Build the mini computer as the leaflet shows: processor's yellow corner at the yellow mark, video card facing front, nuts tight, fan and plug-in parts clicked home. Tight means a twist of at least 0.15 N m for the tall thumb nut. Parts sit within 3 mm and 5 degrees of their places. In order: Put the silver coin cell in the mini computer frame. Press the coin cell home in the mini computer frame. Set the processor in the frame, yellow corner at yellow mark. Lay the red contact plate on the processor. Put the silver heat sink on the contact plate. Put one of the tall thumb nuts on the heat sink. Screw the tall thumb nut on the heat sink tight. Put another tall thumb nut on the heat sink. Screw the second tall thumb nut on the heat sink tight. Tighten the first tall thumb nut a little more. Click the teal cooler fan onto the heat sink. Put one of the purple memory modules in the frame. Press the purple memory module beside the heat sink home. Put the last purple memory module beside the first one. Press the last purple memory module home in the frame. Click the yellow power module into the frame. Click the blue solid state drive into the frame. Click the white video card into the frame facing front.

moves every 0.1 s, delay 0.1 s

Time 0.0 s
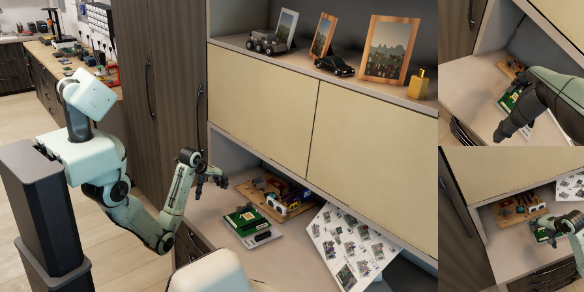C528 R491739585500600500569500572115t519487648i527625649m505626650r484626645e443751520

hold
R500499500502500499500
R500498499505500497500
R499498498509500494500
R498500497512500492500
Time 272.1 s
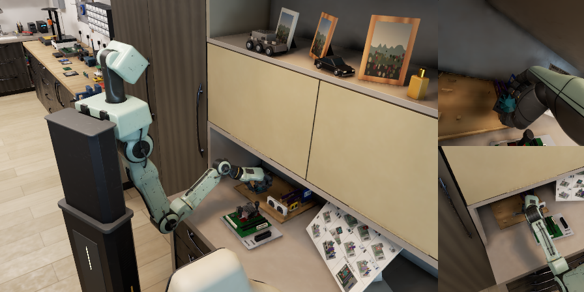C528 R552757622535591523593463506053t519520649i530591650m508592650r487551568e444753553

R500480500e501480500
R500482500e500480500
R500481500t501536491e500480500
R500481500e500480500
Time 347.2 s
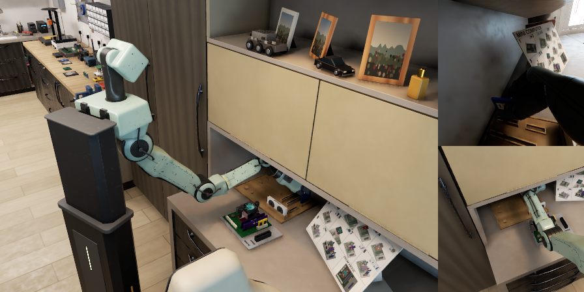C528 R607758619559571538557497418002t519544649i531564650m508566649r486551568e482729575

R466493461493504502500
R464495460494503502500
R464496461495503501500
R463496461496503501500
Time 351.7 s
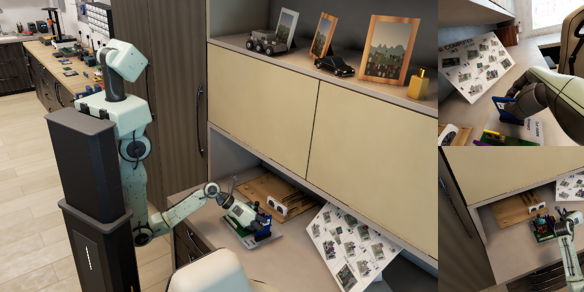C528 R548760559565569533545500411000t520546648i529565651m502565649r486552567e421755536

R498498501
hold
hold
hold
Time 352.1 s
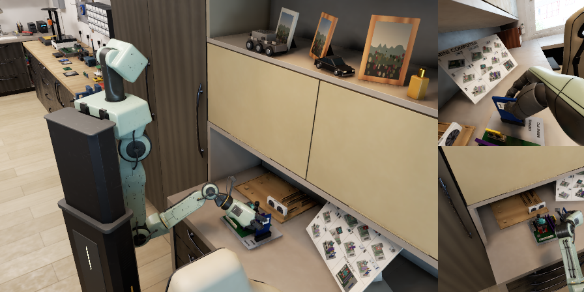C528 R548759559566567535548499412000t520546648i529565651m502564649r486552567e418755535

hold
R500500499497499498500
R500500499495498497500
hold
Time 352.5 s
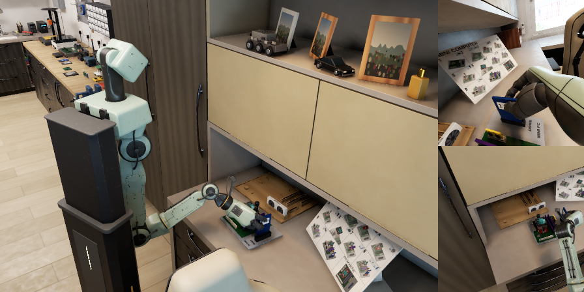C528 R548759559566566534548497413000t520546648i529565651m502564649r486552567e418755535

hold
R501502499500500499500
R501504499500499498500
R500506499
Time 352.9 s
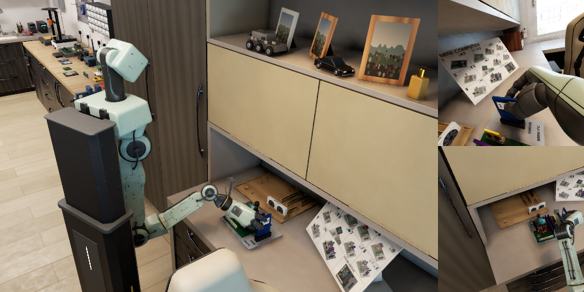C528 R548760559568566533550493413000t520546648i529565651m502564649r486552567e416755534

R499507500
R499509500
R501511501
R502512501
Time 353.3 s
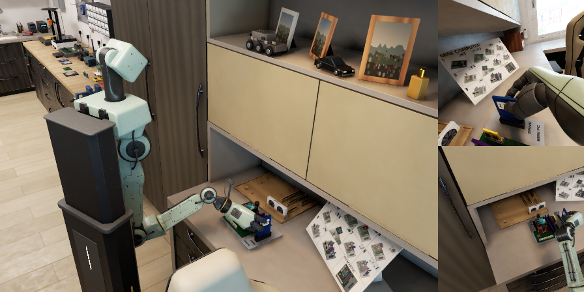C528 R548761558568565534550492414000t520546648i529565651m502564649r486552567e415755534

R502513502
hold
R502502501
hold
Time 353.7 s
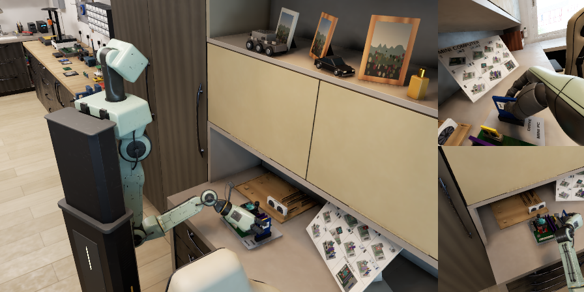C528 R548765559568565534550493414000t520546648i529565651m502564649r486552567e414755533

hold
Rt503531486i498482492m505487493
Rt501511497i500494498m502496498
Rt500499500i499500500m499500500
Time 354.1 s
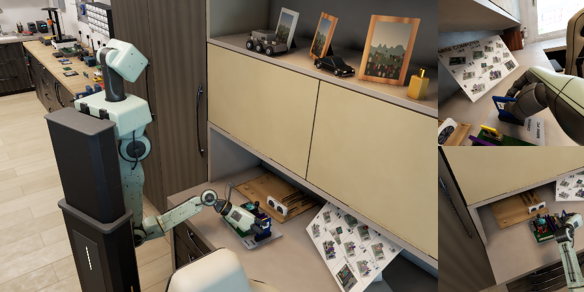C528 R548765559568565534550493414000t521546648i529565651m503564649r486552567e414755533

R501499500500500500500i499501500m497500500
Rm499501500
Rt500500499i500501500m499501500
Rt500498500i500504500m500505500r500499503
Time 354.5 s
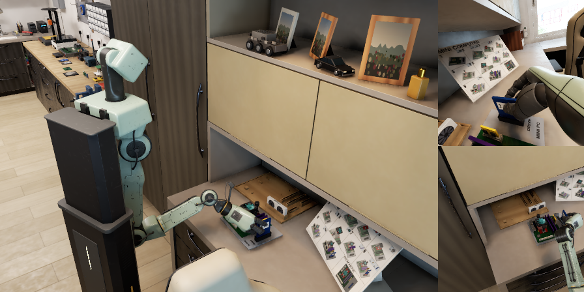C528 R548765559568566534550493414005t520543649i529567651m502566649r486552567e414755534

Rt499495500i500510500m501509501r500498505
Rt499495500i501507499m503508500r500499506
Rt499498500i501503499m504504500r500499506
R500498500i501499499m503500500r500499506
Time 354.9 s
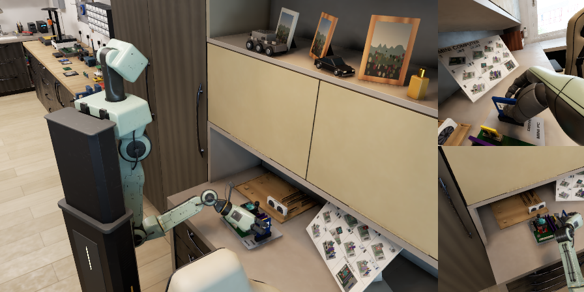C528 R548765559568566534550493414018t520538648i529575650m504574650r486550573e414755534

R500491500i501499500m503499500r500498505
R500484500
R500481500r500499502
R500481500m501500500
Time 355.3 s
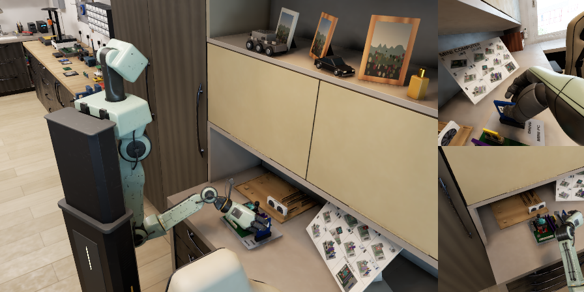C528 R548760559568565534550493414016t519538649i531574650m507574650r486548579e415755534

R500488500
hold
hold
hold
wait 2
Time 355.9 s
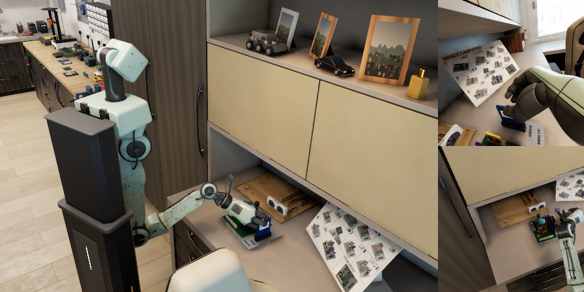C528 R548756559568566534550493414016t519538649i531574650m508574650r486548580e417755535

hold
R502495503497498502500t500496500i500504500m500504500
R504489506493496504500t500495500i500505500m500505500
R507487512490493505500
R510487517488491505500
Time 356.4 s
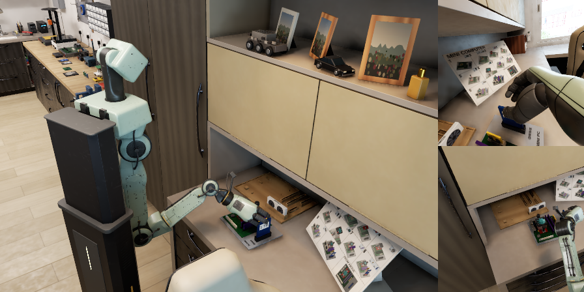C528 R549753560564570532554489417024t519535649i531578650m508578650r486548580e420755536

R512489520488489504500
R514491522488487503500
R514493524489485502500
R514495524490485502500
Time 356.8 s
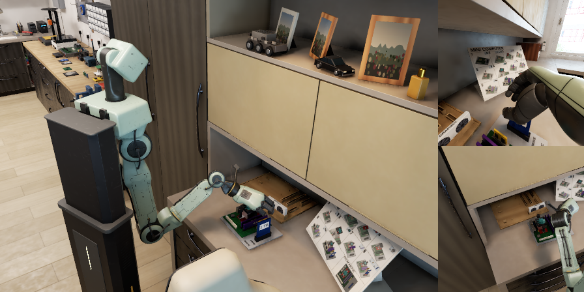C528 R554749569554579528569478431026t519534648i531579650m508579650r486548580e431755540

R514497524492484501500
R514499524492484500500
R514501522493484500500
R514501522494483501500
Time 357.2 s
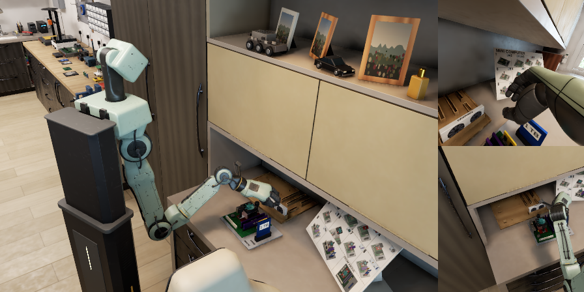C528 R560748580546584529583471453026t519534648i531579650m508579650r486548580e438754544

R513503520495482501500
R513504520495482501500
R512505518496483502500
R512506518497483502500
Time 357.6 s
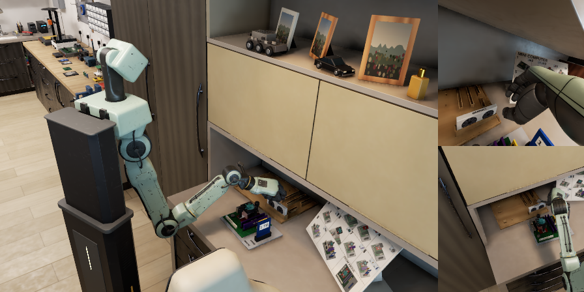C528 R566750589536588532593470479026t519534648i531579650m508579650r486548580e446753546

R511507517497482503500
R511507515498482503500
R510508514499483504500
R510509513499483505500
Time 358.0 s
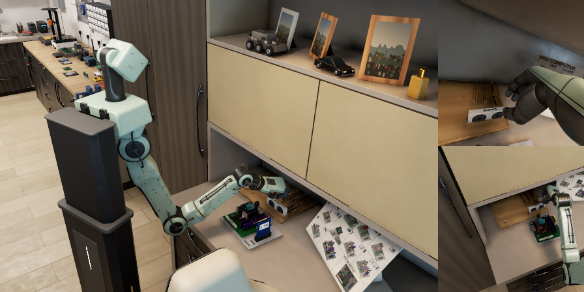C528 R571754598520591537596475509026t519534648i531579650m508579650r486548580e457749547

R510509512500483505500
R509510511501483505500
R508511509501483506500
R507512508502483507500
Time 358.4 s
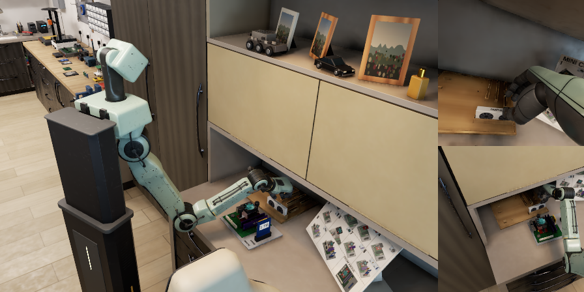C528 R574758603505592539593481531026t519534648i531579650m508579650r486548580e466746548

R507512507502485506500
R506512505502487506500
R503511503502491504500
R501510501502496502500
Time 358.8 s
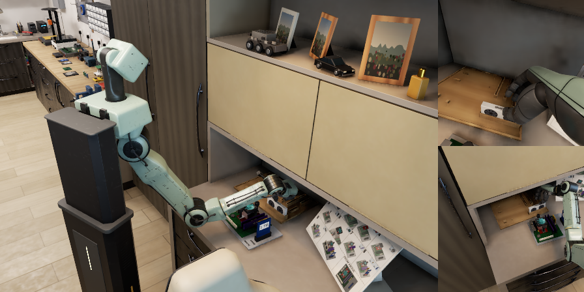C528 R576763605488590541585489551026t519534648i531579650m508579650r486548580e477740548

R500506500
R500502500500500500500
hold
hold
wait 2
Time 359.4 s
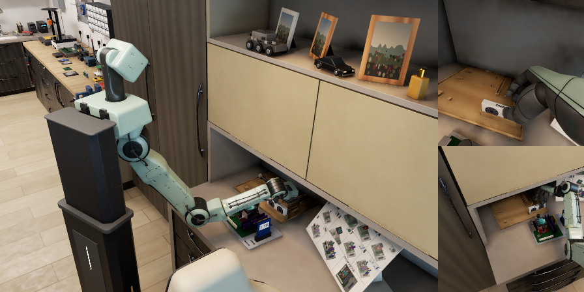C528 R576765606486590542584489553026t519534648i531579650m508579650r486548580e479739547

hold
R500506499
R500512498
R500515498
R500514499
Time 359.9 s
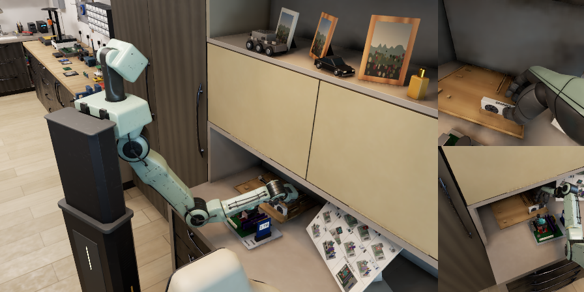C528 R576768605486590542584489553026t519534648i531579650m508579650r486548580e478739547

R500511499
R500508500
R500504500
hold
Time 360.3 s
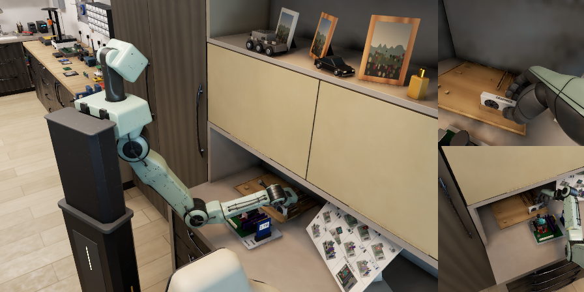C528 R576773605486590542584489553026t519534648i531579650m508579650r486548580e477740547

hold
Rt500502500i500498500m500499500
Rt500505500i500495500m500495500
Ri500495500
Rt500504500i500494500m500495500
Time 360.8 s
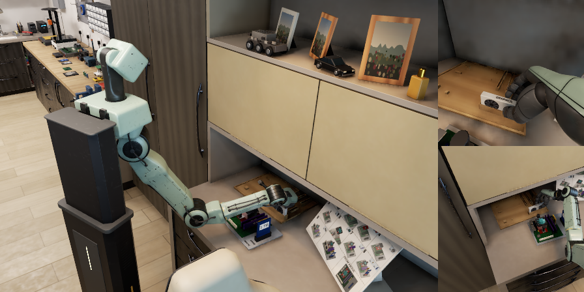C528 R576773605486590542584489553018t519537648i531575650m508575650r486548580e477740547

Rt500504500i500494500m500495500
Rt500504500i500494500m500495500
Rt500501500i500499500m500499500
Rt501508497i499496498m500498498r500500498
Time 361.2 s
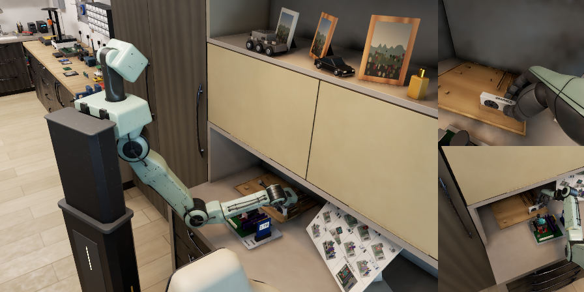C528 R576773605486590542584489553013t519539649i531570651m508571650r486548580e477740547

Rt502516495i498493497m499494497r500500496
Rt502520493i498491496m499491496
Rr500500496
Rt502519494i499490497r500500497
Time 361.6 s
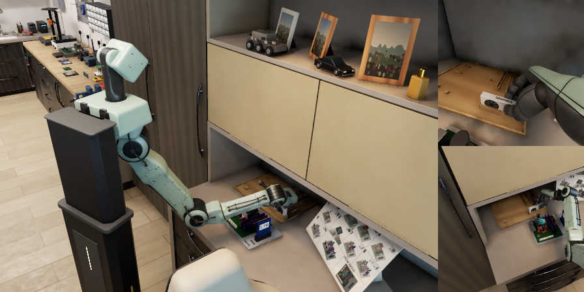C528 R576773605486590542584489553011t519541648i530570650m508571649r486548576e477740547

Rr500500497
Rr500501497
hold
R500499500r500501497
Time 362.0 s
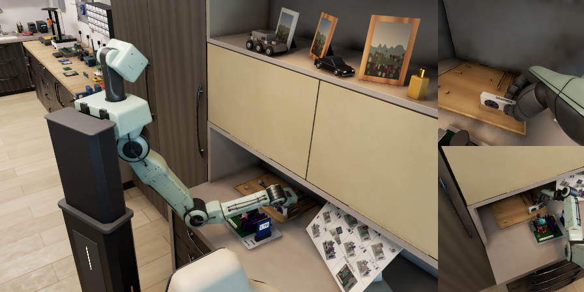C528 R576773605486590542584489553011t519541648i531570650m508571649r486549572e477740547

R500495500
R500489500r500501497
R501483500
R499481499499500499500
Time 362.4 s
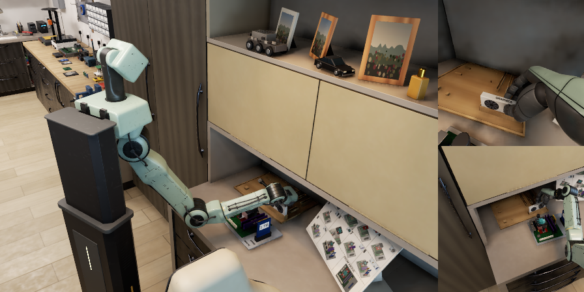C528 R576770605486590542584489552011t519541648i531570650m508571649r486550569e477740547

R493478498498500496500r500502499
R484475497498501494500
R477474494497503490500
R471475493497503488500
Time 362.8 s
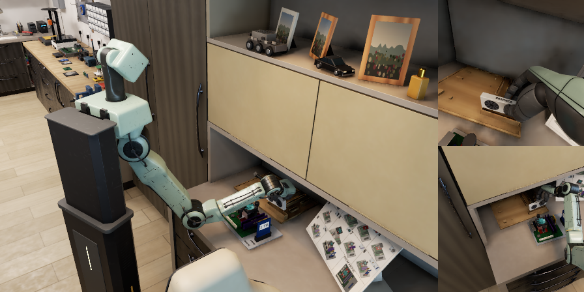C528 R572760604494592539584484551011t519541648i531570650m508571649r486552567e474742547

R467477492496503487500
R464477489496503487500
R460479487496503489500
R457481486497503492500
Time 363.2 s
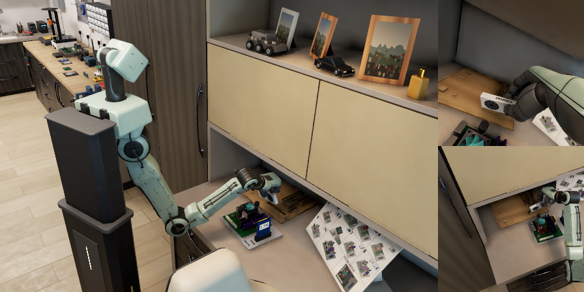C528 R556749598516593533582469548011t519541648i531570650m508571649r486552567e453751544

R456485484498503496500
R456491481500502502500
R457499480502501508500
R460507480504500513500
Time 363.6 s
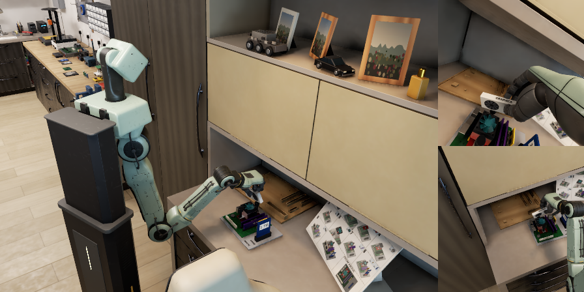C528 R539744591519593531583468545011t519541648i531570650m508571649r486552567e441754541

R465515481506500516500
R471523482506499517500
R476530485506499515500
R483535489505499512500
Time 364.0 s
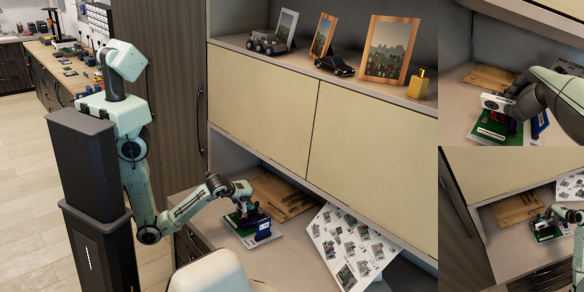C528 R523751584499592539589483543011t519541648i531570650m508571649r486552567e431755538

R490533493503499508500
R496525497
R499515499
R499506500
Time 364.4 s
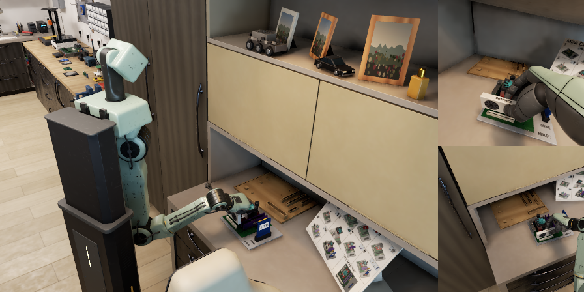C528 R519765581490590543590489543011t519541648i531570650m508571649r486552567e422755538

hold
hold
R500499500500500501500
hold
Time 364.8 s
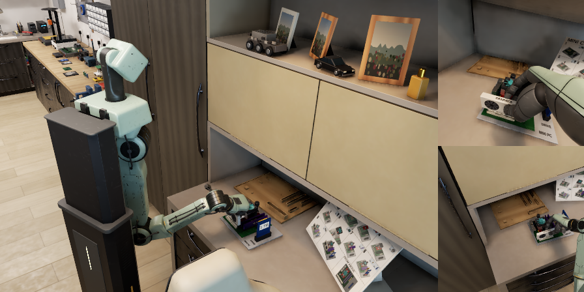C528 R519765581490590543590490543011t519541648i531570650m508571649r486552567e422755538

hold
hold
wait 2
R501500500500500502500
R501501499501499504500
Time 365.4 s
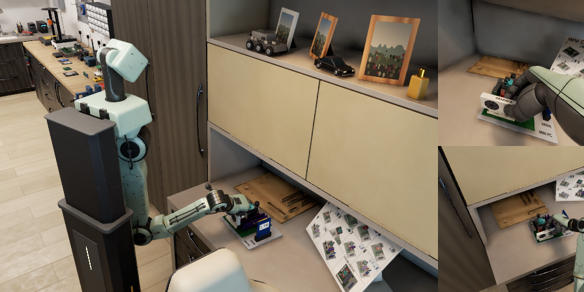C528 R519765581489590543590491543011t519541648i531570650m508571649r486552567e422755538

R501502499
R501504500500500501500
R500505500
R499506500
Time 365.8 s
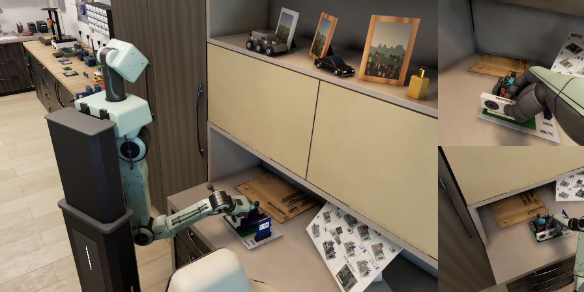C528 R519766581486589543590493544011t519541648i531570650m508571649r486552567e424755538

R499505500
R500505500
hold
hold
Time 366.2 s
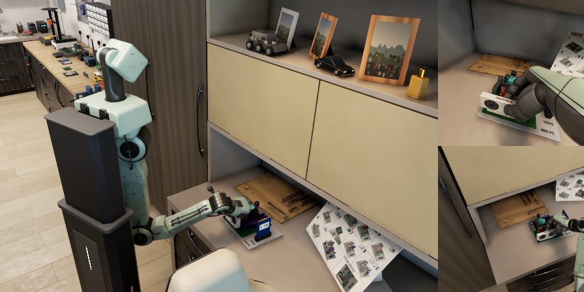C528 R519768581486589543590493544011t519541648i531570650m508571649r486552567e423755538

Rt503519494i498489496
hold
R499504501t504523492i497487495m499489496
R499507501t505536484i496481492m499483492r500499501
R499510501t506539482i496479491m499482491
R499513501t506539482i497478491m499481491
R498516501r500501500
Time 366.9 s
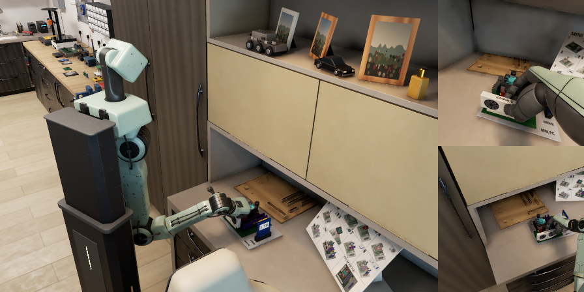C528 R520768581486589543590493544009t519542648i530570650m508571649r486551568e423755538

Ri496479491m498481490
hold
R497510504
R497507503
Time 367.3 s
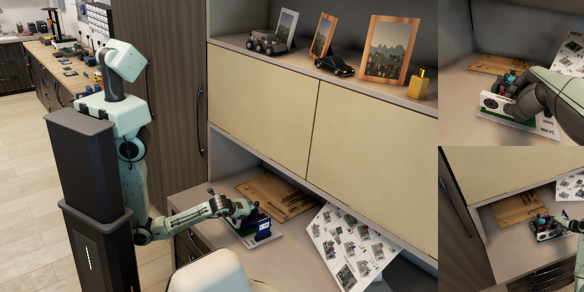C528 R520769580487589544590492543009t521542648i531570650m509571650r486552568e423755538

R497503503
R498501503
R498501503
hold
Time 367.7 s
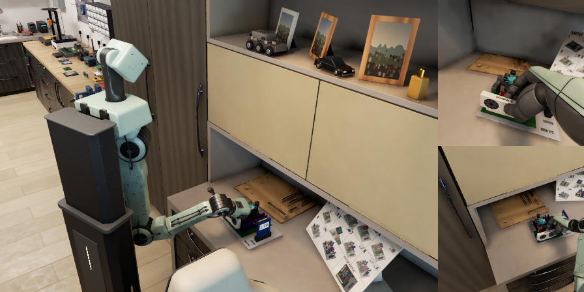C528 R520769581486589543590493544009t520542648i531570650m509571650r486552568e423755538

hold
R498505502
R498508502
R498511503
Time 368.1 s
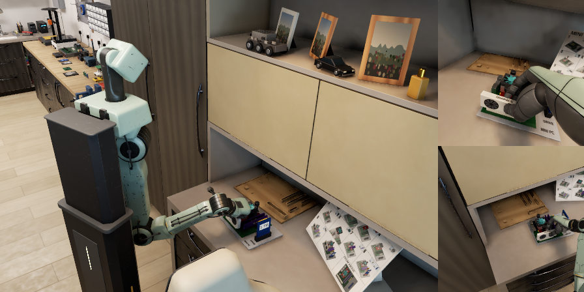C528 R520769581486589543590493544009t520542648i531570650m509571650r486552568e423755538

R498515503
R497518503
R497520503
R497520503
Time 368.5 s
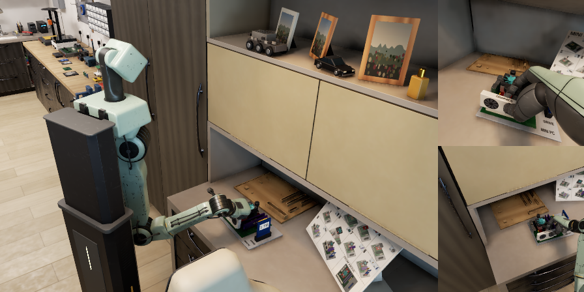C528 R520769581487589544590492544009t521543647i531571650m509571650r486552568e423755538

R497519503
R497514503
R496509503
R496504503
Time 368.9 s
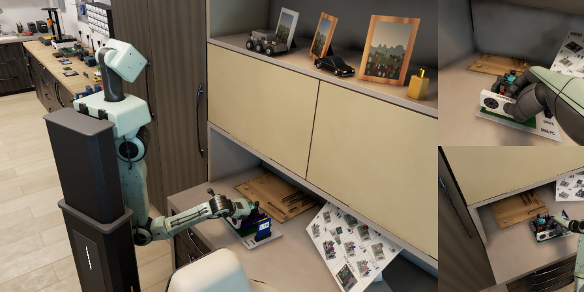C528 R520769581487589544590492544009t521543647i531571650m510572650r486552568e423755538

R497500503
R497500503
hold
hold
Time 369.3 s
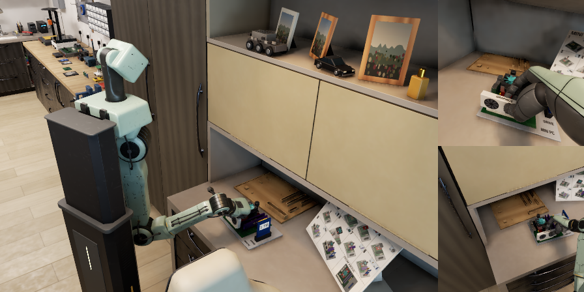C528 R520769581486589543590493544009t520543647i531571650m509571650r486552568e423755538

hold
R498505502t505538481
R498508502
R498512502
R498515502
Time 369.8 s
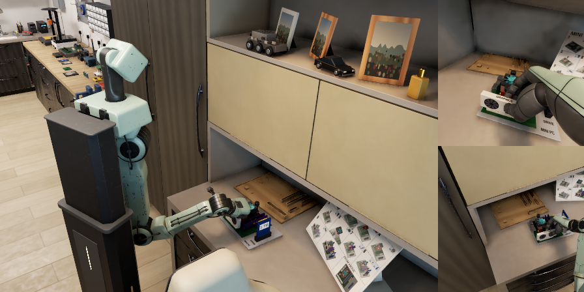C528 R520769581486589543590492544009t520543647i531571650m509571649r486552568e423755538

R498517502
R497519503
R497522503
R496525503
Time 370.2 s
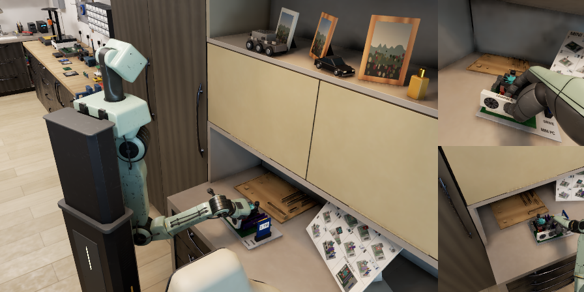C528 R520770581487589544590491543009t521544647i531572650m510572650r486552568e423755538

hold
R497521500t502534484
R497515500
R497508500
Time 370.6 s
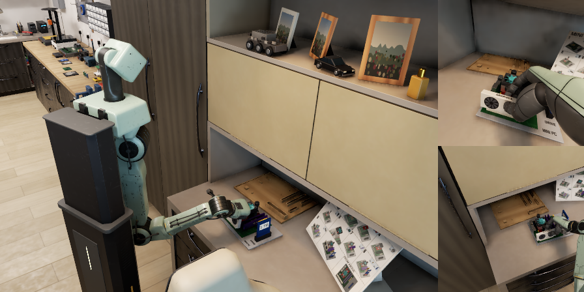C528 R520771581488589544589490544009t523546646i532574651m510573650r486552568e422755538

R497502500
R498497500
R498497500
Rt505538482
